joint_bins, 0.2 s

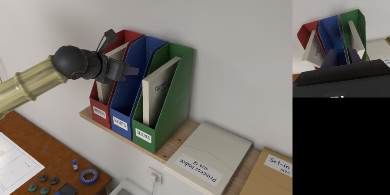R joints 15 -2 -14 73 31 55 -34, 521 -147 1806, 88 1 -48, 1 -100 0, 46. Torso joints 976. Camera 12 -607 2195, 64 49 -59, 60 -80 -1

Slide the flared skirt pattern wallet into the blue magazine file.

135 132 114 140 180 108 81 106 128
